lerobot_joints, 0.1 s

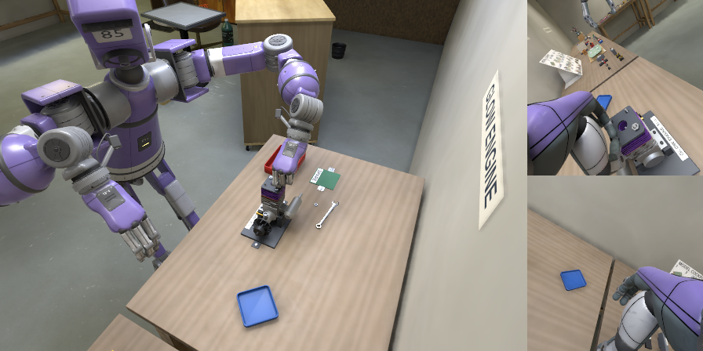R joints 124 80 -77 132 77 -83 53, 428 -273 262, 0 0 -100, 100 -1 0, 69, tips 15 5 125, 21 89 125, 4 89 126, -12 89 122. L joints 127 49 -107 96 122 -53 -46, 509 128 157, 0 1 -100, -17 99 1, 0, tips 18 -35 106, 19 -56 108, 7 -45 64, -10 -43 57. Torso joints 441. Base. Camera 876 -425 796, -46 58 -68, 79 61 -1
{"right_j1.pos": 124.5, "right_j2.pos": 80.2, "right_j3.pos": -77.5, "right_j4.pos": 132.2, "right_j5.pos": 76.8, "right_j6.pos": -82.7, "right_j7.pos": 52.7, "right_grip.pos": 72, "right_thumb_x.pos": 15.2, "right_thumb_y.pos": 4.9, "right_thumb_z.pos": 124.5, "right_index_x.pos": 21.3, "right_index_y.pos": 88.8, "right_index_z.pos": 125.4, "right_middle_x.pos": 4.3, "right_middle_y.pos": 88.8, "right_middle_z.pos": 125.5, "right_ring_x.pos": -12.4, "right_ring_y.pos": 88.9, "right_ring_z.pos": 122.1, "left_j1.pos": 126.7, "left_j2.pos": 49.5, "left_j3.pos": -106.9, "left_j4.pos": 95.9, "left_j5.pos": 122.0, "left_j6.pos": -53.3, "left_j7.pos": -45.9, "left_grip.pos": 0, "left_thumb_x.pos": 18.0, "left_thumb_y.pos": -35.4, "left_thumb_z.pos": 106.2, "left_index_x.pos": 18.5, "left_index_y.pos": -55.7, "left_index_z.pos": 108.4, "left_middle_x.pos": 6.9, "left_middle_y.pos": -44.8, "left_middle_z.pos": 63.7, "left_ring_x.pos": -10.1, "left_ring_y.pos": -42.8, "left_ring_z.pos": 56.7, "t1.pos": 440.8, "forward.pos": 0.0, "left.pos": 0.0, "turn_left.pos": 0.0}

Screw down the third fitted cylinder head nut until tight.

{"right_j1.pos": 124.2, "right_j2.pos": 80.1, "right_j3.pos": -77.7, "right_j4.pos": 132.2, "right_j5.pos": 76.6, "right_j6.pos": -82.5, "right_j7.pos": 52.8, "right_grip.pos": 72, "right_thumb_x.pos": 15.4, "right_thumb_y.pos": 5.1, "right_thumb_z.pos": 124.5, "right_index_x.pos": 21.3, "right_index_y.pos": 88.7, "right_index_z.pos": 125.4, "right_middle_x.pos": 4.3, "right_middle_y.pos": 88.7, "right_middle_z.pos": 125.5, "right_ring_x.pos": -12.3, "right_ring_y.pos": 88.3, "right_ring_z.pos": 122.1, "left_j1.pos": 121.2, "left_j2.pos": 41.5, "left_j3.pos": -101.3, "left_j4.pos": 80.9, "left_j5.pos": 131.6, "left_j6.pos": -72.9, "left_j7.pos": -76.7, "left_grip.pos": 0, "left_thumb_x.pos": 18.4, "left_thumb_y.pos": -43.9, "left_thumb_z.pos": 101.4, "left_index_x.pos": 20.6, "left_index_y.pos": -46.4, "left_index_z.pos": 103.2, "left_middle_x.pos": 6.9, "left_middle_y.pos": -44.8, "left_middle_z.pos": 63.6, "left_ring_x.pos": -10.0, "left_ring_y.pos": -42.8, "left_ring_z.pos": 56.6, "t1.pos": 442.0, "forward.pos": 0.0, "left.pos": 0.3, "turn_left.pos": 0.0}
